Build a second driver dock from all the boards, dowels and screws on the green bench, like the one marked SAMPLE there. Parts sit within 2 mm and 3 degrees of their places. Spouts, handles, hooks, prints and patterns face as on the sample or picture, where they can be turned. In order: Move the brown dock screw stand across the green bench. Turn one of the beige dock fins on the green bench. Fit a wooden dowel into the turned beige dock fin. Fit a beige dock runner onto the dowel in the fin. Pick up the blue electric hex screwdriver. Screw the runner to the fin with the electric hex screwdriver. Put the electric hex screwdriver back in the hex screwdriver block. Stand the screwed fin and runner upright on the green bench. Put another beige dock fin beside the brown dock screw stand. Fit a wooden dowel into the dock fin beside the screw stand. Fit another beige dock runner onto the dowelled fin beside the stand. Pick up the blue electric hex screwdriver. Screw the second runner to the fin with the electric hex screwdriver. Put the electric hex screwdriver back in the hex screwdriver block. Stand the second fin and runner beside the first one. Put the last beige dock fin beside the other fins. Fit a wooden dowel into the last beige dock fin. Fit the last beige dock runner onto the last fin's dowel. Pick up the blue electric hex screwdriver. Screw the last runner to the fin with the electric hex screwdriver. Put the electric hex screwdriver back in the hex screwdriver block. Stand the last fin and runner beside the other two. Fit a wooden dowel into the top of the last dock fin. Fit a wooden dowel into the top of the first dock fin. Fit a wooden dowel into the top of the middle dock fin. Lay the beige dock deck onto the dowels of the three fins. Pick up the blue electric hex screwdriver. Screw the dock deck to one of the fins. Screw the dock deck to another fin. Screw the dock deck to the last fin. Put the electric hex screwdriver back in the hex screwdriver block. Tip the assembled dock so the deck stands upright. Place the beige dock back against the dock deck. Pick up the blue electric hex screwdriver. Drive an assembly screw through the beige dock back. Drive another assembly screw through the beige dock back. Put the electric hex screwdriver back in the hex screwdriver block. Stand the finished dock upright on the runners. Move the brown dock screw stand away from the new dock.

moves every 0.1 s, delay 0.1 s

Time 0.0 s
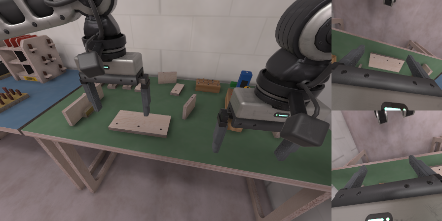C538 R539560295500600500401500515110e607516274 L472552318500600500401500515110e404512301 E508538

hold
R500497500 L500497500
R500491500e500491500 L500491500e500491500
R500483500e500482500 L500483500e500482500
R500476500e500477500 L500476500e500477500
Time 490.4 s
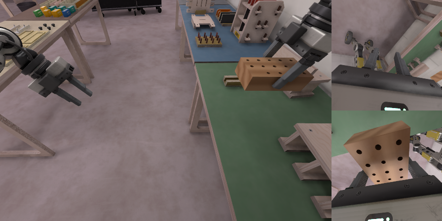C550 R570560335474597501499500400090e618521273 L431585336551586501579452539042e384559270 E500550

B527499489
B540499483
B550499479
R501500501 B558499476
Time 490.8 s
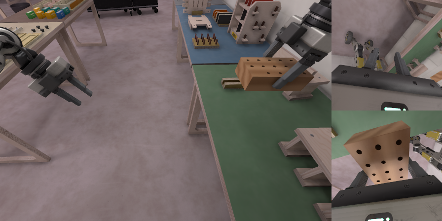C550 R570560335474597501499500400090e618521275 L431585336551586501579452539042e384559273 E500550

B562499474
B563498473
B561498474
B557499476
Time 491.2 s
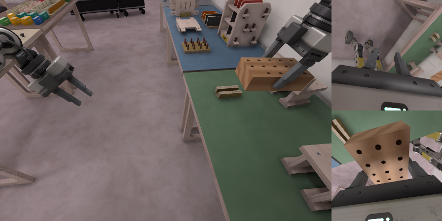C550 R570560334474597500499500400090e619521274 L431585336551586501579453539042e384559273 E500550

B549499479
B538499484
B526500489
B513500494
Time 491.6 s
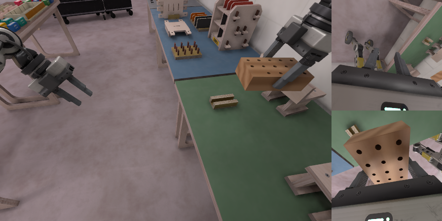C550 R570561334474597500499500400090e618521272 L431585336551586501579453539042e384559270 E500550

hold
hold
R500498499
hold
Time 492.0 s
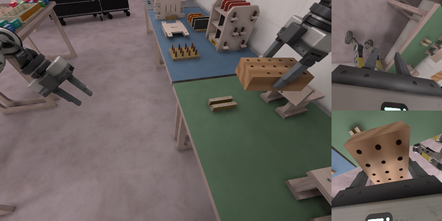C550 R570560335474597500499500400090e618522272 L431585336551586501579453539042e384559269 E500550

hold
hold
hold
E488500
E463500
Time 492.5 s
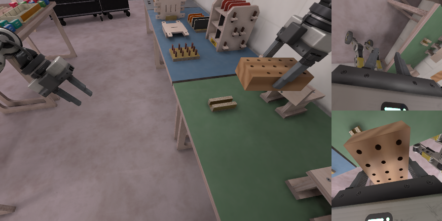C550 R570560335474597500499500400090e618521272 L431585336551586501579453539042e384559269 E500550

E429500
E397500
E377500
E373500
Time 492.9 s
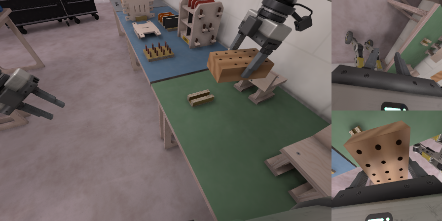C550 R536560351475597493529500404090e601521306 L403585311549586516563453561042e378559233 E483550

E386500
E415500
hold
hold
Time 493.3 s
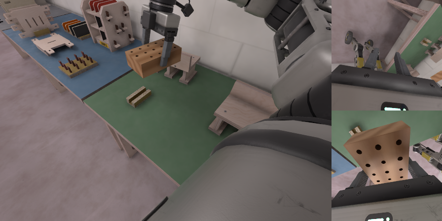C550 R479560356481597482568500427090e557521344 L378585261536586536530453583042e390559180 E457550

hold
hold
hold
hold
hold
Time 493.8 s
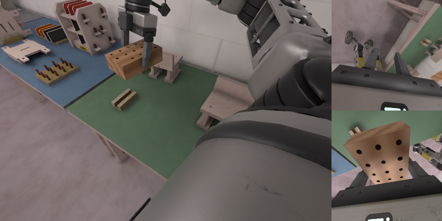C550 R474560355482597481572500430090e552521347 L377585255535586538526453584042e393559175 E454550

hold
Re499509501
Re496514502
Re496517502
Re496516502
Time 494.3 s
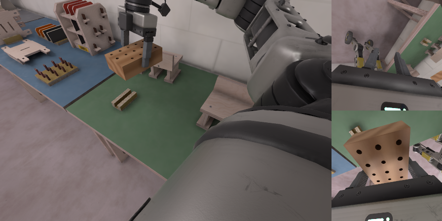C550 R474560355482597481572500430090e551526347 L377585255535586538526453584042e393559175 E454550

Re495517501 Le501501500
Re493516501
Re494518500
Re492518500
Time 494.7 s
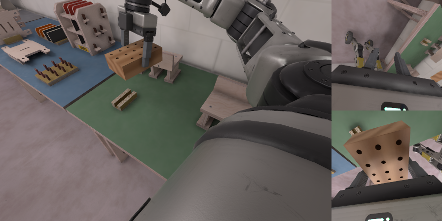C550 R474560355482597482572500430090e549534347 L377585255535586538526453584042e393560175 E454550

Re490517500
Re492518499
hold
hold
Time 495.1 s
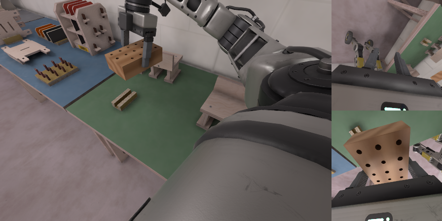C550 R474561355482597481571500430090e546540347 L377585255535586538526453584042e393560175 E454550

hold
R501494501500498501500
R504488504499496502500
R512481508499493504500
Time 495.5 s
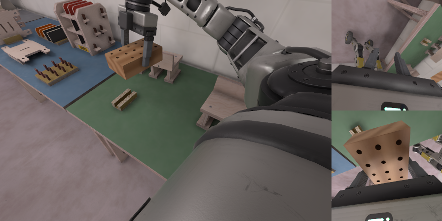C550 R475558355481596480573501432090e546539347 L377585255535586538526453584042e393560175 E454550

R520478512499489507500
R532479516499487508500
R542485519500486508500
R548492520501486508500
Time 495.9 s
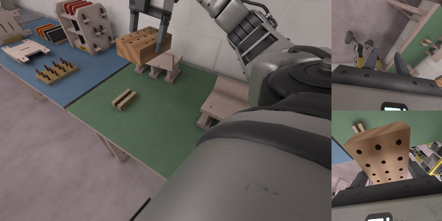C550 R490550363474593475585510449090e555536346 L377585255535586538526452584042e393560175 E454550

R551499519502486508500
R552505517503487507500
R553508516504487505500
R553510515505488504500
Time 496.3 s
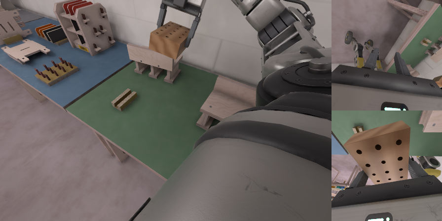C550 R509552369470592473591519464090e572533339 L377585255535586538526452584042e393560175 E454550

R553512514505488504500
R554514512505489503500
R554515511505489502500
R554517510506489501500
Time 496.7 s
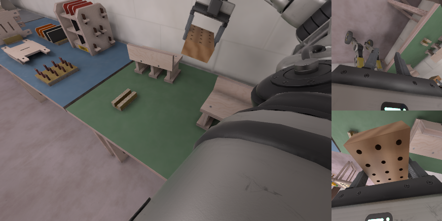C550 R532559375470592475595526481090e585525329 L377585255535586538526452584042e393560175 E454550

R553518509506489501500e517483482
R554518508506488500500e513489485
R554519507506488499500e510491488
R554520506505488498500
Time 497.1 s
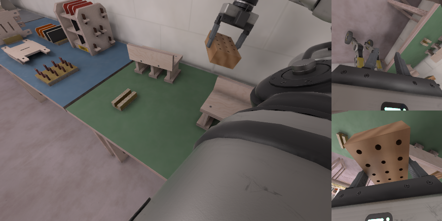C550 R555567379473594478596527500090e592519322 L377585255535586538526452584042e393560175 E454550

R553521505505488498500
R552522504505488498500
R553523503505487497500
R552524502505487496500
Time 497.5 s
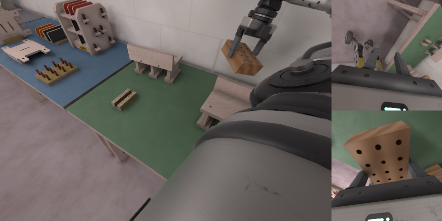C550 R577577380480596481595524519090e594517319 L377585255535586538526452584042e393560175 E454550

R552525501505486496500
R551527499504485496500
R549529498504485495500
R547531498503484494500
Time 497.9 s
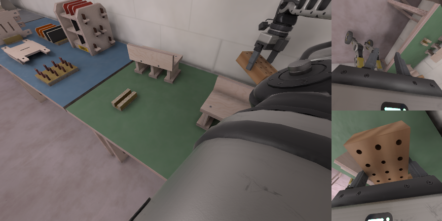C550 R599589380489598484590516540090e593518320 L377585255535586538526452584042e393560175 E454550

R546533497502483493500
R542535495502483493500
R539535494501482493500
R534535493500482493500
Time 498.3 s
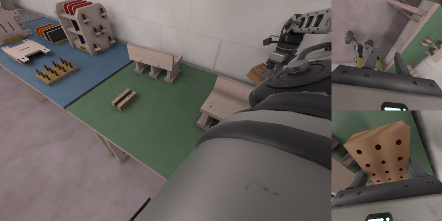C550 R618604378503599485579507561090e591524324 L377585255535586538526452584042e393560175 E454550

R528535492499482492500
R522534491498482492500
R517532491498484493500
R512529493498487495500
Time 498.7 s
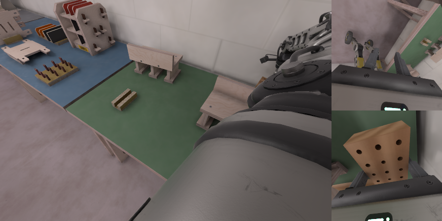C550 R628619375517598486561501579090e587530328 L377585255535586538526452584042e393560175 E454550

R508526495499491496500
R503520498499495498500
R501514499500498499500
R500507500
